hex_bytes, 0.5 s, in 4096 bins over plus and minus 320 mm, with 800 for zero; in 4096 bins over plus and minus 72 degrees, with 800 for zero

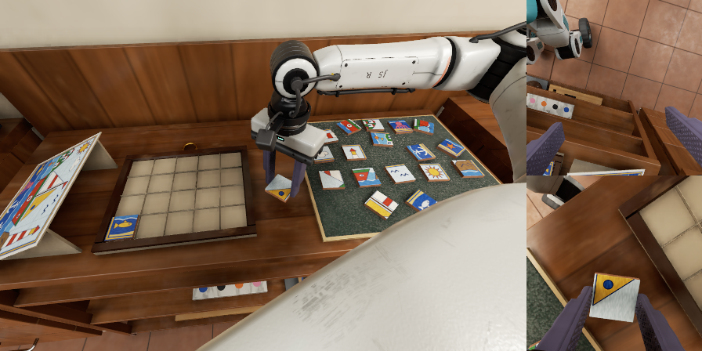R 43 405 316, 1 100 0, -81 1 58, 55. L -416 182 -75, 0 100 0, -87 0 -50, 128. Base. Head -30 50. Camera 466, 0 77 64, 100 0 0

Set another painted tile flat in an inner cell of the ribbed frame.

92EB038228027FFB91A5B800800800800800800000800800800800800
